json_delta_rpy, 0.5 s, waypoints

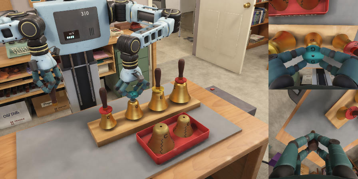R 355 -198 249, 0 0 -100, 73 69 0, 0, tips 20 -3 129, 19 6 130, -19 4 130, -19 -5 130. L 430 99 150, 0 0 -100, 0 -100 0, 29, tips 19 22 109, 19 -23 109, -19 -23 109, -19 22 109. Base. Camera 1104 -212 599, -79 37 -49, 46 88 -6

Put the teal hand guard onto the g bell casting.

{"right": {"position": {"x": -0.2, "y": -0.3, "z": 0.2}, "thumb": {"thumb_x": -0.8, "thumb_y": 29.1, "thumb_z": -21.9}, "index": {"index_x": 0.0, "index_y": -41.8, "index_z": -39.6}, "middle": {"middle_x": 0.0, "middle_y": -41.4, "middle_z": -39.3}, "ring": {"ring_x": 0.0, "ring_y": 41.8, "ring_z": -38.6}}, "left": {"position": {"x": 0.8, "y": -0.8, "z": -4.4}, "rotation": {"roll": 0.1, "pitch": -0.3, "yaw": 0.1}, "grip": 0.13, "thumb": {"thumb_x": 0.0, "thumb_y": -4.3, "thumb_z": -2.1}, "index": {"index_x": 0.0, "index_y": 7.9, "index_z": -4.6}, "middle": {"middle_x": 0.0, "middle_y": 7.9, "middle_z": -4.7}, "ring": {"ring_x": 0.0, "ring_y": -8.0, "ring_z": -4.0}}}
